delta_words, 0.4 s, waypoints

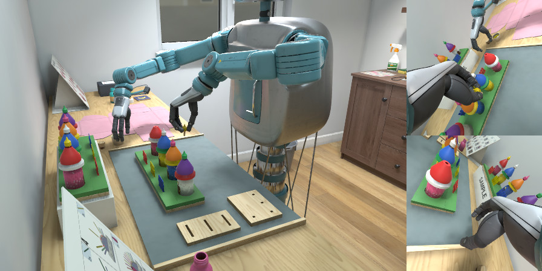R -301 434 1099, -1 100 0, -11 0 -99, 60, tips 15 9 124, 21 84 126, 4 84 125. L -63 353 945, 0 100 0, 99 0 -11, 7, tips 15 -34 124, 21 -58 126, 4 -55 125. Base. Camera 520, 0 37 93, 100 1 0

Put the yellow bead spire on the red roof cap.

R right 0 open 1t500500500i500500500m500500500 L left 72 up 28 away 68 tipaway 0 close 7t502491498i499508497m500501499
